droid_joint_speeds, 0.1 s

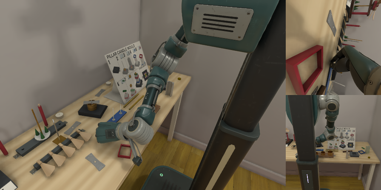R joints 29 -1 -111 75 -28 -90 49, 342 121 12, 55 -56 -62, 70 72 -3, 0, tips 15 42 124, 16 54 126, 6 43 70, -10 40 62, -21 40 56. Torso joints 784. Base. Camera 0 478 530, 38 -75 -55, -87 -48 5

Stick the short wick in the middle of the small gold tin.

[0.01, 0.01, 0.02, 0.10, 0.00, -0.07, -0.05, 1.00, 0.000, 0.000, 0.000, 0.000, 0.000, 0.000, 0.000, 0.000, 0.000, 0.000, 0.000, 0.000, 0.000, 0.000, 0.000, 0.000, 0.000, 0.000, 0.00]
